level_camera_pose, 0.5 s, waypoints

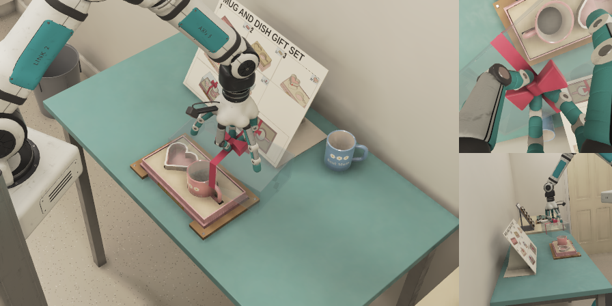R 22 1189 1115, -3 100 -1, 60 3 80, 20, tips 0 -17 146, 89 -29 145, 11 15 146, -10 14 146, -91 -30 144. Base. Camera 1402, 1 74 67, 100 -1 0
R506797529497600499560503580020t500500500i500500500m500500500r500500500l500500500 B500500500

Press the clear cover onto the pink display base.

R484805541495600499576504565005t500515491i501500500m493489493r506487493l502501501
